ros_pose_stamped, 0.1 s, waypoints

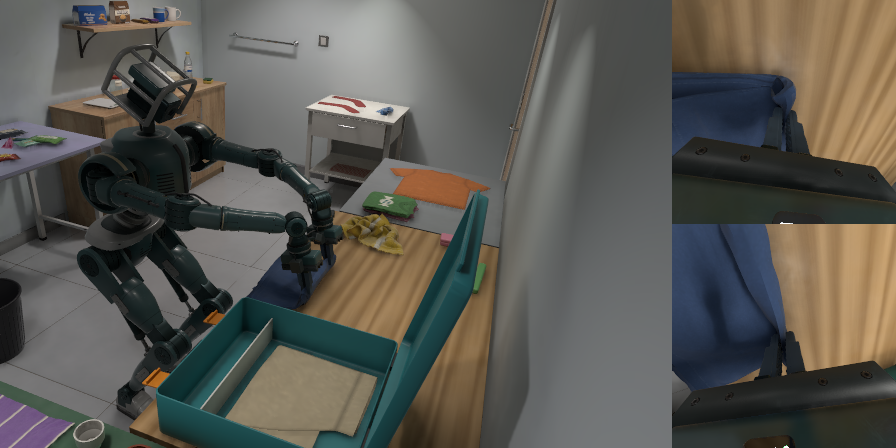R 665 -135 827, 24 0 -97, 97 -1 24, 7. L 663 51 826, 24 -1 -97, 96 -18 23, 7. Base. Camera 1092 -1257 1646, -27 85 -45, 93 34 9
right_pose: {position: {x: 0.6650, y: -0.1349, z: 0.8273}, orientation: {x: 0.704, y: 0.700, z: 0.086, w: 0.082}}
right_gripper: {position: 0.0074}
left_pose: {position: {x: 0.6625, y: 0.0509, z: 0.8264}, orientation: {x: 0.763, y: 0.635, z: 0.089, w: 0.079}}
left_gripper: {position: 0.0071}
base: {forward: 0.0000, left: 0.0000, turn_left: 0.000}

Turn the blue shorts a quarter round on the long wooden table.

right_pose: {position: {x: 0.6777, y: -0.1345, z: 0.8223}, orientation: {x: 0.704, y: 0.699, z: 0.088, w: 0.087}}
right_gripper: {position: 0.0050}
left_pose: {position: {x: 0.6780, y: 0.0508, z: 0.8196}, orientation: {x: 0.763, y: 0.635, z: 0.094, w: 0.082}}
left_gripper: {position: 0.0050}
base: {forward: -0.0001, left: -0.0004, turn_left: 0.000}
